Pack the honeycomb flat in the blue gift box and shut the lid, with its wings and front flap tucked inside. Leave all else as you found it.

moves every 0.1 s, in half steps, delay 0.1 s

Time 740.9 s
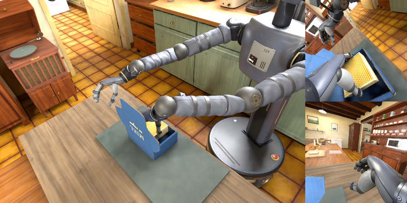C542 R429654422465571440410457501042t515518624i521575625m504576625r488576622l473578609e524647507 L484672392499600495566497425096t503503623i524383617m504385619r485386616l472398603e574633387

L496546498500502500500
L496534498
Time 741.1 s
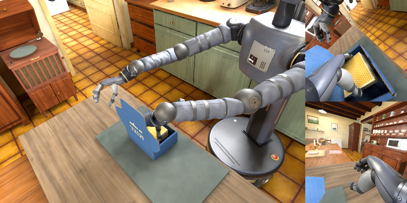C542 R429654422465571440410457501042t515518624i521575625m504576625r488576622l473578609e524647507 L483678392499600495566497425096t503503623i524383617m504385619r485386616l472398603e574636388

L497520501
L498510499
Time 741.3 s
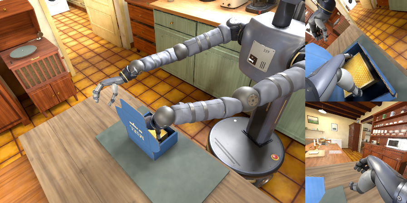C542 R429654422465571440410457501042t515518624i521575625m504576625r488576622l473578609e524647507 L483682392500600495565497424096t503503623i524383617m504385619r485386616l472398603e573635390

hold
hold
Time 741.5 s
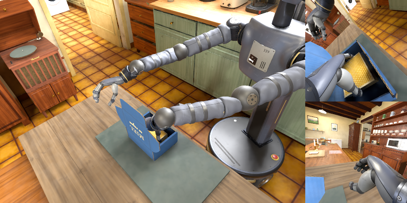C542 R429654422465571440410457501042t515518624i521575625m504576625r488576622l473578609e524647507 L483683392499600495565497424096t503503623i524383617m504385619r485386616l472398603e573634391

Ll499496498
hold
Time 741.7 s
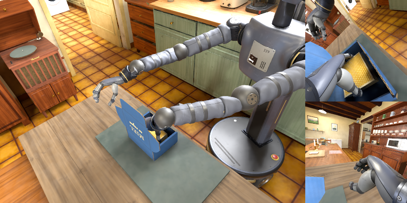C542 R429654422465571440410457501042t515518624i521575625m504576625r488576622l473578609e524647507 L483683392499600495565497424096t503503623i524383617m504385619r485386616l472398603e572634391

Lt497491501i501495497m500493499r499493497l498495497
Lt496510497i501489494m500494500r499491497l498494496
